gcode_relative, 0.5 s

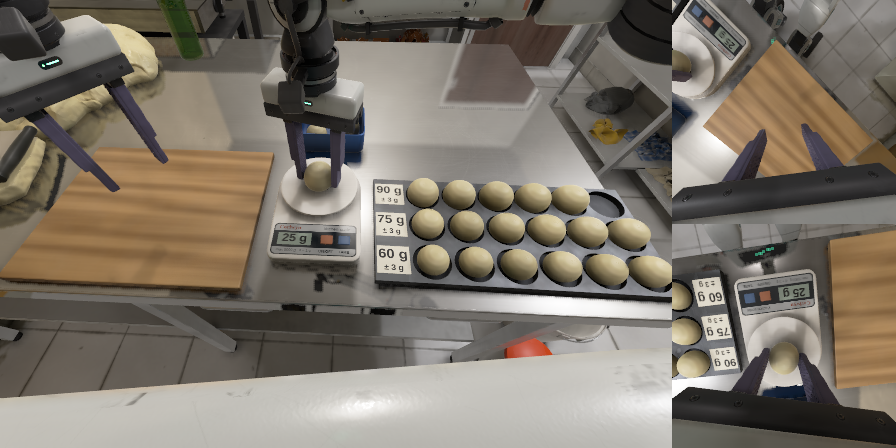R 488 2 65, 0 0 -100, 38 92 0, 53. L 452 268 136, 0 0 -100, -71 70 0, 64. Base. Head -4 56. Camera 141 -5 419, 56 -4 -83, -7 -100 0

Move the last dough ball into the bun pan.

T1 G91 G1 X-6.6 Y-60.2 Z12.8 A0.0 B-0.1 C-3.3 S50.0
